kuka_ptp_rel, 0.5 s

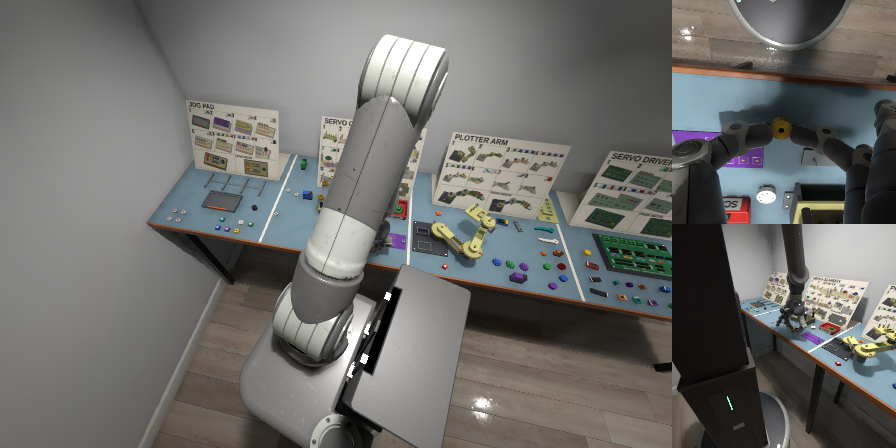R joints 94 36 4 132 -2 15 -114, 71 -377 39, 5 2 -100, 95 29 5, 17, tips 0 -24 158, 30 106 171, 0 16 160, -30 103 173. Torso joints 866. Base. Head -64 56. Camera -29 92 873, 25 -50 -83, -90 -44 0

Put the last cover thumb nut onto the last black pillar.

PTP_REL {A1 -6.25, A2 -5.96, A3 -5.26, A4 -0.39, A5 7.79, A6 6.09, A7 15.33}
GRIP(2.1)
SET_index({index_x 0.0, index_y -8.8, index_z 4.1})
SET_ring({ring_x 0.0, ring_y -0.9, ring_z 0.6})
